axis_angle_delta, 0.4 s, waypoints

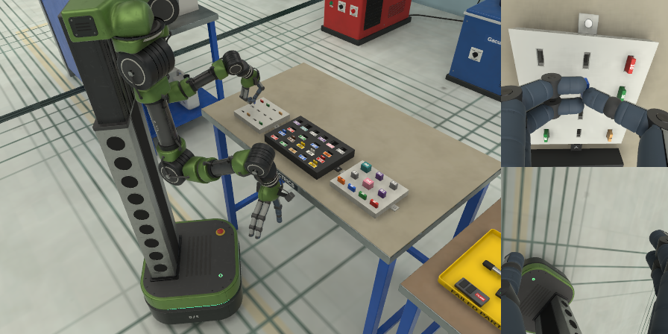R 378 -446 77, -14 -44 -89, -57 -70 43, 126, tips 0 -75 146, 12 74 147, -12 74 147. L 381 290 65, 6 4 -100, 83 55 7, 0, tips 0 7 129, 12 -7 130, -12 -7 130. Base. Camera 344 -1299 1080, 0 75 -66, 100 -6 -7

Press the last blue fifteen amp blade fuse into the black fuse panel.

right position: 0.0 0.0 0.0; index: 0.0 0.0 0.0; middle: 0.0 0.0 0.0
left position: 6.8 -15.1 0.9; rotation: 0.52 -0.85 0.01 8.0; thumb: 0.0 -0.2 -0.1; index: 0.0 0.1 -0.1; middle: 0.0 0.0 0.0
base: 0.0 0.0 0.0
